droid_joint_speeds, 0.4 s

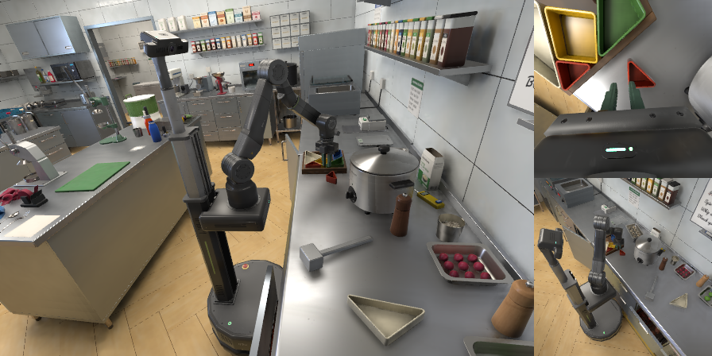R joints -40 39 91 0 50 -15, 467 260 92, 0 1 -100, 82 -57 -1, 20. Torso joints 537. Base. Camera 398 -993 715, -18 86 -48, 98 14 -11

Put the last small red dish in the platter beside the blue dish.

[0.07, 0.04, 0.01, 0.01, -0.04, -0.01, 0.82, 0.000, 0.000, 0.000, 0.000]
